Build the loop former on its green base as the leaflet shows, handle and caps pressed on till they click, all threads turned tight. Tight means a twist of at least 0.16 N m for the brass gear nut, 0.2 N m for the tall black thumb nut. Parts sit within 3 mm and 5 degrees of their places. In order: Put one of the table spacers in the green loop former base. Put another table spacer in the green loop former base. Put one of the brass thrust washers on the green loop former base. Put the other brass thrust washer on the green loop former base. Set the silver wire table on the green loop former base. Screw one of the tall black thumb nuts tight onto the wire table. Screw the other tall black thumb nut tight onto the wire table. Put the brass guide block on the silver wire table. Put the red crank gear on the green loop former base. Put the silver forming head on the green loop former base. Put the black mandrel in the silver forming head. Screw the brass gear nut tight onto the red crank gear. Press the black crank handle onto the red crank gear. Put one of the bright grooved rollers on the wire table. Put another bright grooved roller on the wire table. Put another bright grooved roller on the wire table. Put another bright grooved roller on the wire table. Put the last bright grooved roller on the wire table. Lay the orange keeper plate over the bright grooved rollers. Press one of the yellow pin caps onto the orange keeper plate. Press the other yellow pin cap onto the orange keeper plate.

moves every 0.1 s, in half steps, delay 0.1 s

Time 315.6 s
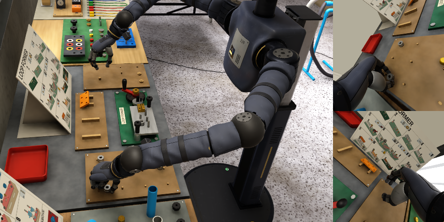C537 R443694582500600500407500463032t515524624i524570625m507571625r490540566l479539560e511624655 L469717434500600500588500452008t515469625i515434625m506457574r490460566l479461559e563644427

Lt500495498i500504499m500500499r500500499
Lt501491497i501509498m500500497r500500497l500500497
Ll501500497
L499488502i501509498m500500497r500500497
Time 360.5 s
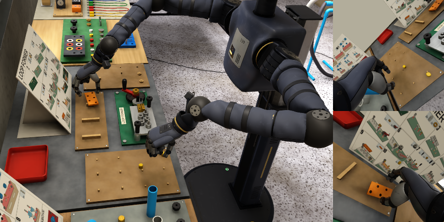C537 R433709552506600501402506480055t515512625i524582625m507582625r490540566l478539560e497631620 L508693451500600500600500503015t515475624i515432626m507457573r490460566l479461559e604631417

R503500499
hold
hold
hold
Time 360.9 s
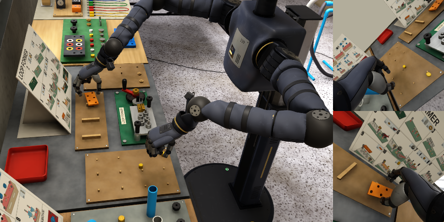C537 R434709552500600500402500480055t515512625i524582625m507582625r490540566l478539560e497630622 L508693451500600500600500503015t515475624i515432626m507457573r490460566l479461559e604631417

R504504502500490500500e499496502
R506506501500480500500
R508508501498478499500
R508512501498480499500
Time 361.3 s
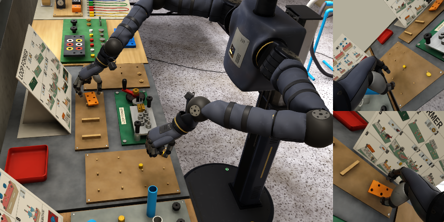C537 R435710552500600500404500471055t515512625i524582625m507582625r490540566l478539560e497630623 L508693451500600500600500503015t515475624i515432626m507457573r490460566l479461559e604630417

R504518500500486500500
R502524501500494500500
R502526501
R500520500
